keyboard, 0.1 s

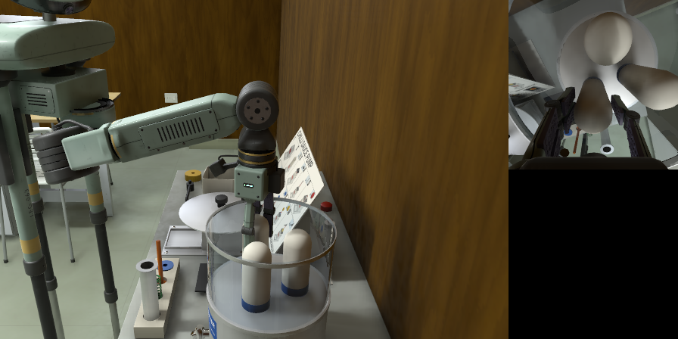R 9 429 694, 0 100 0, -32 0 -95, 57. Base. Camera 670, 1 39 92, 100 -2 0

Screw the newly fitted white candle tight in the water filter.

> x19
